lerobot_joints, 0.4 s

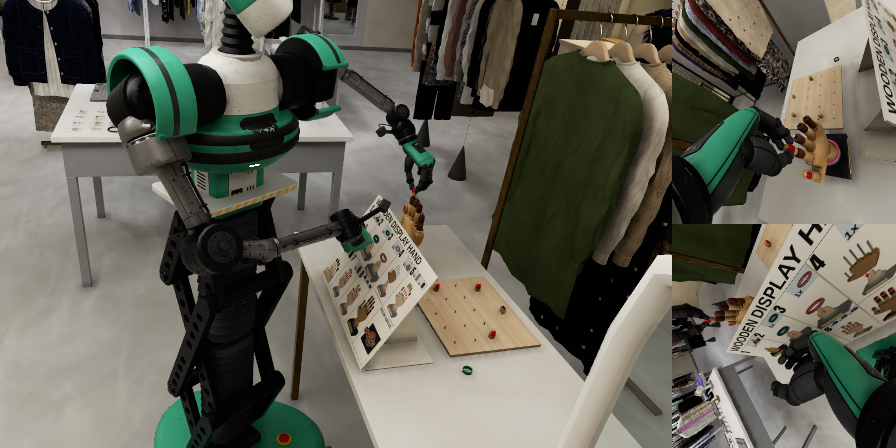R joints 34 -1 -86 84 75 -46 85, 117 306 248, -80 60 -8, 39 41 -83, 28, tips 15 25 124, 21 69 125, 4 68 125, -12 69 122, -28 71 109. L joints 85 145 -118 106 128 -34 -68, 100 596 265, 4 0 -100, -100 -3 -4, 5, tips 15 -37 123, 24 -58 125, 6 -57 124, -10 -40 62, -21 -40 55. Torso joints 454. Base. Camera 909 -697 937, -57 67 -48, 72 69 10
{"right_j1.pos": 33.8, "right_j2.pos": -0.8, "right_j3.pos": -86.1, "right_j4.pos": 84.3, "right_j5.pos": 75.3, "right_j6.pos": -45.9, "right_j7.pos": 84.7, "right_grip.pos": 29, "right_thumb_x.pos": 15.0, "right_thumb_y.pos": 25.3, "right_thumb_z.pos": 124.3, "right_index_x.pos": 21.0, "right_index_y.pos": 68.5, "right_index_z.pos": 125.4, "right_middle_x.pos": 4.1, "right_middle_y.pos": 68.1, "right_middle_z.pos": 124.9, "right_ring_x.pos": -12.4, "right_ring_y.pos": 68.6, "right_ring_z.pos": 121.7, "right_little_x.pos": -27.6, "right_little_y.pos": 70.9, "right_little_z.pos": 109.2, "left_j1.pos": 85.0, "left_j2.pos": 145.1, "left_j3.pos": -117.8, "left_j4.pos": 106.3, "left_j5.pos": 128.0, "left_j6.pos": -33.7, "left_j7.pos": -67.6, "left_grip.pos": 5, "left_thumb_x.pos": 15.2, "left_thumb_y.pos": -37.4, "left_thumb_z.pos": 123.0, "left_index_x.pos": 24.3, "left_index_y.pos": -57.8, "left_index_z.pos": 124.7, "left_middle_x.pos": 5.5, "left_middle_y.pos": -57.2, "left_middle_z.pos": 124.1, "left_ring_x.pos": -9.7, "left_ring_y.pos": -40.1, "left_ring_z.pos": 61.7, "left_little_x.pos": -20.7, "left_little_y.pos": -39.8, "left_little_z.pos": 55.3, "t1.pos": 453.5, "forward.pos": 0.0, "left.pos": 0.0, "turn_left.pos": 0.0}

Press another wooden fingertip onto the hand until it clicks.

{"right_j1.pos": 33.9, "right_j2.pos": -1.2, "right_j3.pos": -86.1, "right_j4.pos": 83.7, "right_j5.pos": 75.4, "right_j6.pos": -46.0, "right_j7.pos": 84.6, "right_grip.pos": 29, "right_thumb_x.pos": 15.0, "right_thumb_y.pos": 25.1, "right_thumb_z.pos": 124.3, "right_index_x.pos": 20.9, "right_index_y.pos": 68.6, "right_index_z.pos": 125.4, "right_middle_x.pos": 4.1, "right_middle_y.pos": 68.3, "right_middle_z.pos": 125.3, "right_ring_x.pos": -12.5, "right_ring_y.pos": 68.6, "right_ring_z.pos": 121.8, "right_little_x.pos": -27.6, "right_little_y.pos": 71.3, "right_little_z.pos": 109.2, "left_j1.pos": 87.5, "left_j2.pos": 144.1, "left_j3.pos": -120.6, "left_j4.pos": 103.9, "left_j5.pos": 127.8, "left_j6.pos": -33.4, "left_j7.pos": -69.3, "left_grip.pos": 0, "left_thumb_x.pos": 17.0, "left_thumb_y.pos": -50.1, "left_thumb_z.pos": 118.2, "left_index_x.pos": 22.6, "left_index_y.pos": -50.4, "left_index_z.pos": 121.9, "left_middle_x.pos": 5.3, "left_middle_y.pos": -50.7, "left_middle_z.pos": 121.3, "left_ring_x.pos": -9.7, "left_ring_y.pos": -40.9, "left_ring_z.pos": 57.1, "left_little_x.pos": -21.0, "left_little_y.pos": -40.6, "left_little_z.pos": 52.1, "t1.pos": 453.4, "forward.pos": 0.0, "left.pos": 0.0, "turn_left.pos": 0.0}
